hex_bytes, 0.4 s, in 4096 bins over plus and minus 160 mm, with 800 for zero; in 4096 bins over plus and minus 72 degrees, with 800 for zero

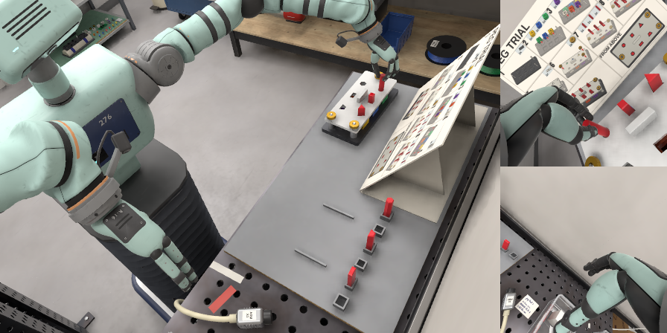R -201 464 223, 0 100 0, 76 0 -65, 81, tips 13 -10 103, 18 89 104, 3 89 105. L 248 748 870, 0 100 0, -78 0 63, 9, tips 13 -28 105, 18 -49 106, 4 -50 105. Base. Camera 866, -14 78 62, 98 18 0

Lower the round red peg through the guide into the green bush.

8008008008008008000008008008008008008008008008007F8800845800800800FFF800800800800800800800800800800800800
